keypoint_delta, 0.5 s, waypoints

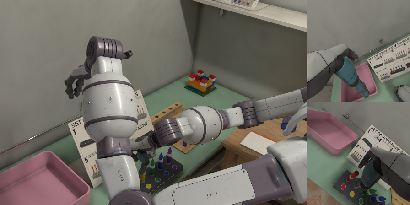R -26 893 913, -2 100 0, -84 -2 54, 27, tips 21 26 153, 22 92 154, 9 54 90. L -192 585 908, 0 100 0, 77 0 -64, 119, tips 22 14 152, 30 -130 154, 6 -130 154. Base. Camera 1050, 3 54 84, 100 -6 0

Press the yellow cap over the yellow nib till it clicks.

R558471574504500496499500504t500498500i500500500m500500503 L500500500 B500500500
